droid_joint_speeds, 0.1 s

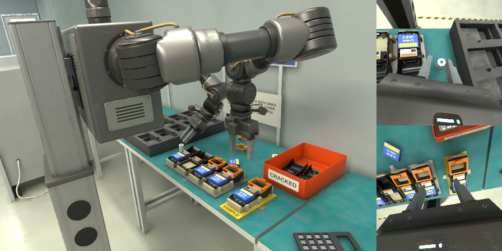R joints 96 21 -113 122 -69 -7 3, 410 -151 147, 0 0 -100, 11 -99 0, 69. L joints 86 8 -137 75 -75 45 134, 390 233 74, -72 16 -68, 22 98 0, 35. Torso joints 693. Base. Camera -121 -793 553, 44 83 -34, 87 -49 -8

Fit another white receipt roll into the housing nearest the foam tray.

[-0.02, 0.00, -0.01, -0.01, 0.00, -0.02, 0.00, 0.37, -0.15, 0.24, -0.01, -0.39, -0.01, 0.47, 0.09, 0.69, 0.009, 0.000, 0.000, 0.00]
